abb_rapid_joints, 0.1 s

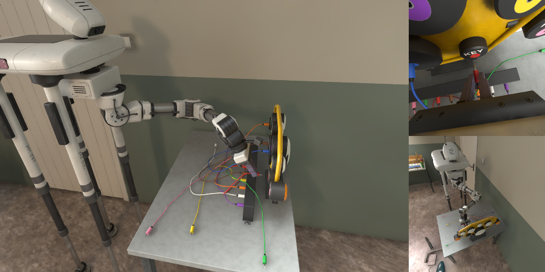R joints -42 80 80 103 -57 -85 -57, 850 -73 902, 49 -1 -87, -1 -100 0, 11. Torso joints 605. Base. Camera 843 -855 1517, -20 84 -50, 98 22 -3
MoveAbsJ [-42.2,80.2,80.5,102.7,-57.5,-85.1,-57.0], vmax, fine, tool0;
g_MoveTo 10.9;
Set_torso [604.9];
Set_base [0.0,0.0,0.0];

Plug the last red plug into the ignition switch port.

MoveAbsJ [-41.7,80.8,81.1,101.7,-57.1,-84.4,-57.2], vmax, fine, tool0;
g_MoveTo 0.5;
Set_torso [602.5];
